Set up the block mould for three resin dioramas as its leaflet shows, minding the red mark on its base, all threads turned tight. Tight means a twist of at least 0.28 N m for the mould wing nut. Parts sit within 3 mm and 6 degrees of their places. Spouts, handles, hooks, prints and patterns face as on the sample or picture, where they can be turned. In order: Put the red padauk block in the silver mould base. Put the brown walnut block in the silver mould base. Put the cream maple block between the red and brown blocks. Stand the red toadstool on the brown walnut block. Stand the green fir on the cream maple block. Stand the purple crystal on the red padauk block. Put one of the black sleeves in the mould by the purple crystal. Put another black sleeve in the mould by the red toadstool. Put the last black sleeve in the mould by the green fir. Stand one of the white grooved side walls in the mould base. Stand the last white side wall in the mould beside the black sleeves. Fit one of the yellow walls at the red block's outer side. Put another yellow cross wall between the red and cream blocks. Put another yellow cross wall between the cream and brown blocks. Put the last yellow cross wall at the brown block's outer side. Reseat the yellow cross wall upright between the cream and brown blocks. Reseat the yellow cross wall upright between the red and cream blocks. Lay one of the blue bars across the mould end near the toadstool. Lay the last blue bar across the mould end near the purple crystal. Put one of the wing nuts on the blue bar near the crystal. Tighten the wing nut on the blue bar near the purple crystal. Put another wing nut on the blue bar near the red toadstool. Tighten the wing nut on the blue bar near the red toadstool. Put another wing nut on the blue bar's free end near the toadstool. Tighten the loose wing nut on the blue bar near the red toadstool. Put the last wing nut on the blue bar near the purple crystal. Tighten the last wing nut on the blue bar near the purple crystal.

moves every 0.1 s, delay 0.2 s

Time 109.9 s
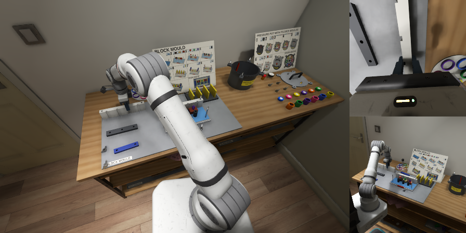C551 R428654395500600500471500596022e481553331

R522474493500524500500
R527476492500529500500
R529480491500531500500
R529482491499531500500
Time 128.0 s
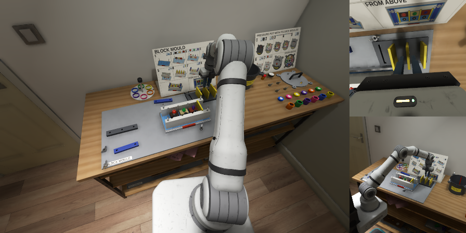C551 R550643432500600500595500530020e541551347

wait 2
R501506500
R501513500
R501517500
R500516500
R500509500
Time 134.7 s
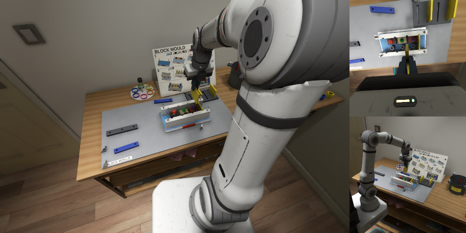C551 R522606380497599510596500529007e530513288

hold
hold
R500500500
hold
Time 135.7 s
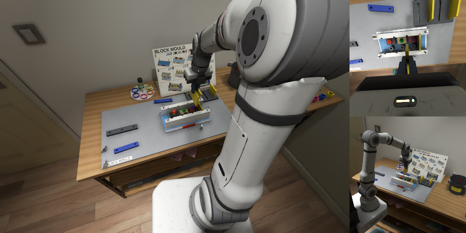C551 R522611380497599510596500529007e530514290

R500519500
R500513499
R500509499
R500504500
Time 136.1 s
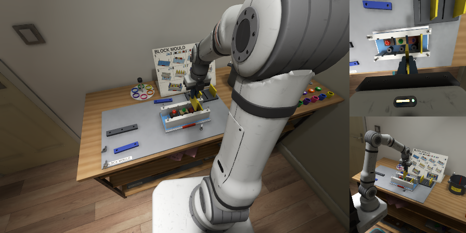C551 R522619380497599510596500530007e530514293

hold
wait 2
R500499500500500500510
R500500500500500500507
hold
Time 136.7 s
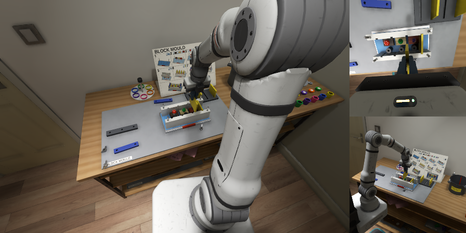C551 R522621380497599510596500530007e530515295

hold
hold
hold
hold
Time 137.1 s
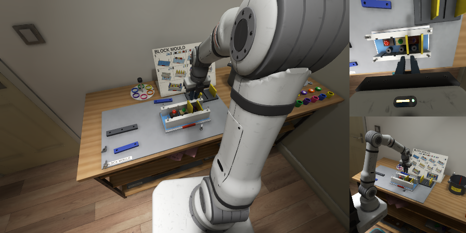C551 R522621380497599510596500530014e530515295

hold
R505501506500500500506
R510504514
R518508526499500499500
R524511535498500499500
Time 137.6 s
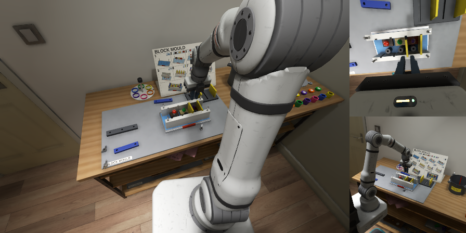C551 R524621382497599510596500530014e530515296

R529512541498500499500
R530513542498500499500
R530513543498500499500
R530513543498499500500
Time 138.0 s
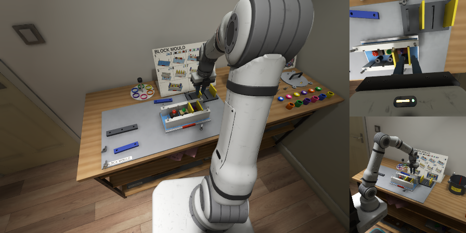C551 R536626399498600507596499530020e534522314

R531513543498499500500
R531512543498500499500
R530513543
R530514542499500499500
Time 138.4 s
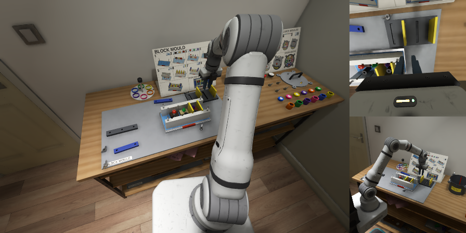C551 R549632417499600503595500530020e540534331

R528516540498500499500
R525519536
R516520524
R509516511500500500500
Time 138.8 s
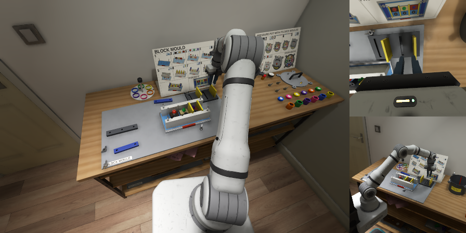C551 R560639433500600500595500530020e546551346

R503508503
hold
hold
R499500499
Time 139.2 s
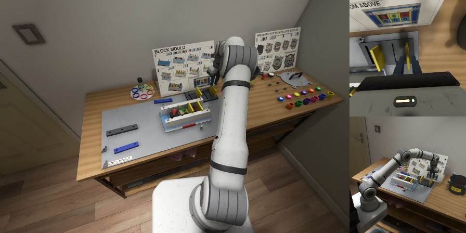C551 R563643436500600500595500530020e548556349

hold
R500500500
hold
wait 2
R500506500
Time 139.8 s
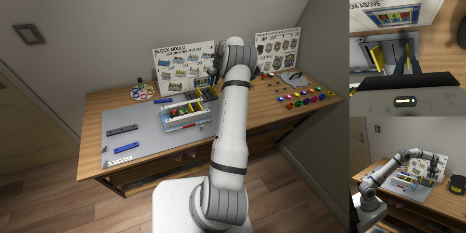C551 R563643436500600500595500530020e548556349

R500513500
R500517500
R500515500
R500509500
hold
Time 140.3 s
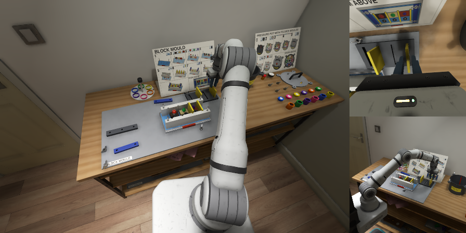C551 R563649436500600500595500530020e548558351

hold
R500499499500500499480
hold
R500500500500500500500
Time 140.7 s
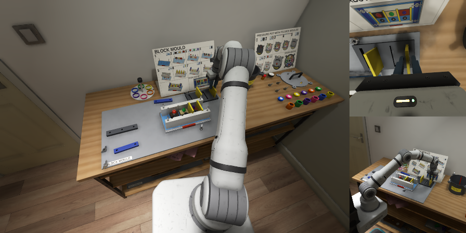C551 R563650437500600500595500530020e548558351

R500500500
hold
hold
hold
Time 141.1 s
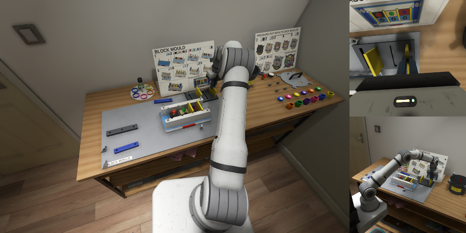C551 R563650436500600500595500530007e548558351

hold
R500492500
R499483499
R496470496
R491461492
R483460484
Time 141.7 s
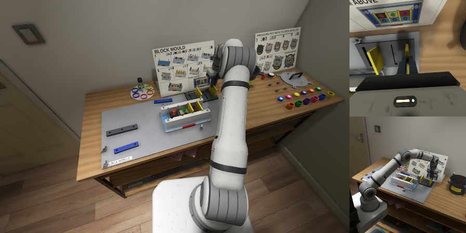C551 R562646436500600500595500530007e548557350

R476463476
R470467471
R468469469
R467472468
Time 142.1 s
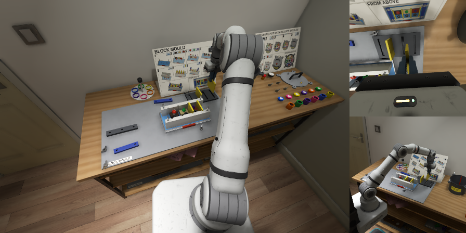C551 R554630429500600501595500530007e543545342

R466474467
R464485466
R463497464
R462504463
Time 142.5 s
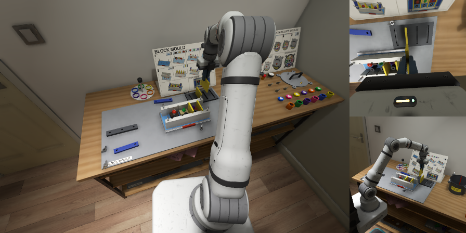C551 R538618413500600501595499530007e535530326

R461504463
R461505463
R462506463
R463507464
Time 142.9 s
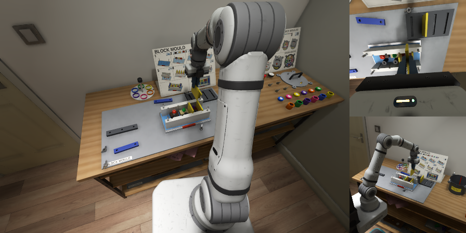C551 R522620398500600501595499530007e529522314

R466509467500501500500
R475511476
R485513485
R493511493
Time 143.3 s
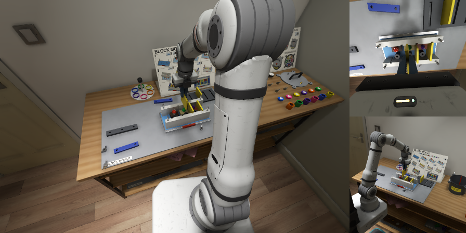C551 R509624386501600501596499529007e525519307

R497508497
R499504499
R500502500
R500501500
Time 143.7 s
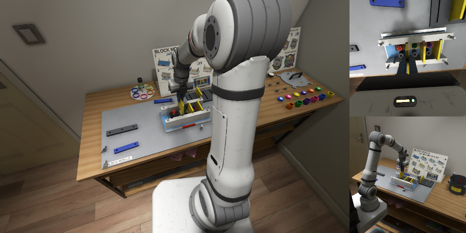C551 R506628383500600500596500529007e523519306

hold
hold
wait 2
R501493498
R501487496501500501500
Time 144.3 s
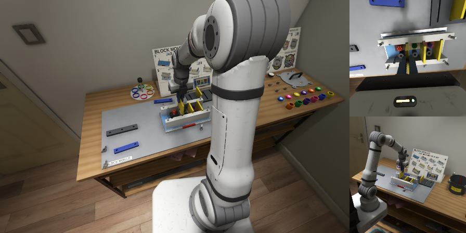C551 R506628383500600500596500529007e523519307

R501481494502500501500
R502478493503500501500
R502476493
R502475493502500501500
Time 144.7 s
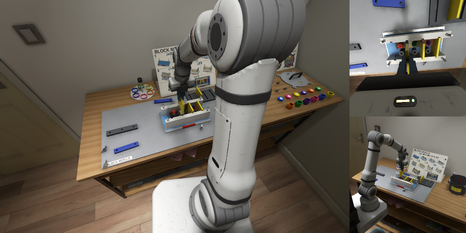C551 R506621381499600503596500529007e525517300

R502476494503500501500
R502477493503500501500
R502479494502500500500
R501482495502500500500
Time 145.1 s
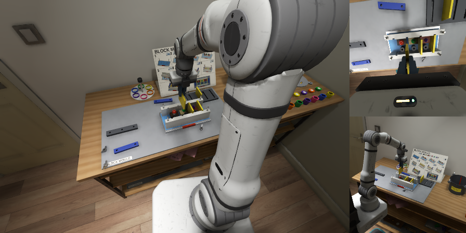C551 R507611378498600507596500529007e527514291

R501488497
R501492498
R500496499
R500498499
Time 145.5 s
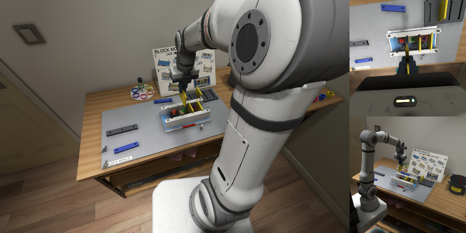C551 R508605376498600509596500529007e528513287

hold
R500499500
hold
hold
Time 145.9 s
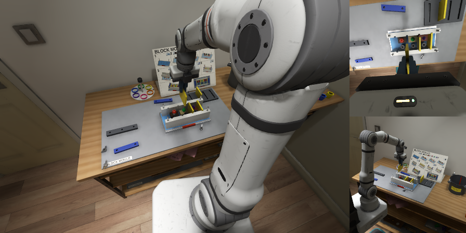C551 R508605376498600509596500529007e528513286

hold
R501500499501500501500
hold
R501501498
R500503500
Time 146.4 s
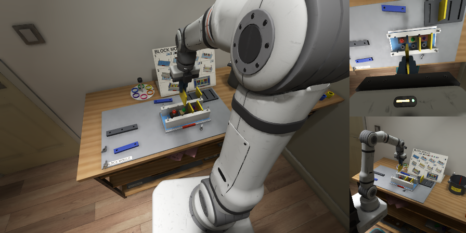C551 R508605376497599510596500529007e528513286

R500504500
R500504500
hold
R500501500
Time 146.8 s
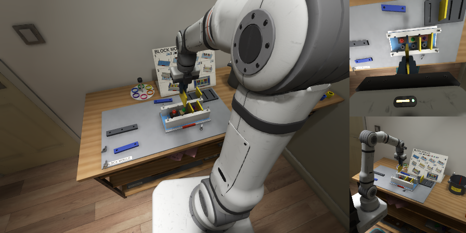C551 R508606376497599510596500529007e528513286

hold
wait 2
R500505500
R500511500
R500518500
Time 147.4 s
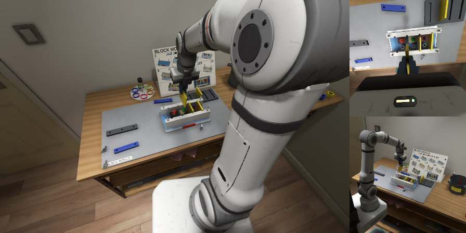C551 R508607376497599510596500529007e528513286

R500522499
R500522499501500500500
R500519500
R500514500
